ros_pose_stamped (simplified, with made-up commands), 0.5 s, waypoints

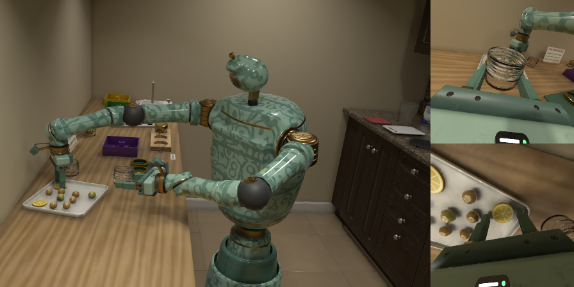R 646 -417 895, -1 -1 -100, -14 -99 1, 57. L 542 -127 997, 60 -79 -12, -80 -60 1, 63. Base. Camera 1193 1015 1596, -64 -70 -32, -75 65 10
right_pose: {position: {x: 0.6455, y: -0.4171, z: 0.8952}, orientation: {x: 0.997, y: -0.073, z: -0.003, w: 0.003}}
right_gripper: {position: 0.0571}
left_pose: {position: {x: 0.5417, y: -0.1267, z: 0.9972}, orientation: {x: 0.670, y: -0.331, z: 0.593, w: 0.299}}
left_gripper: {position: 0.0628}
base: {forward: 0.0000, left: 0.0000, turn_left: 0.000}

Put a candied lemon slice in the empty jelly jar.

right_pose: {position: {x: 0.6456, y: -0.4176, z: 0.8873}, orientation: {x: 0.997, y: -0.072, z: -0.003, w: 0.004}}
right_gripper: {position: 0.0540}
left_pose: {position: {x: 0.5422, y: -0.1263, z: 0.9970}, orientation: {x: 0.668, y: -0.333, z: 0.592, w: 0.303}}
left_gripper: {position: 0.0529}
base: {forward: -0.0001, left: 0.0002, turn_left: 0.000}
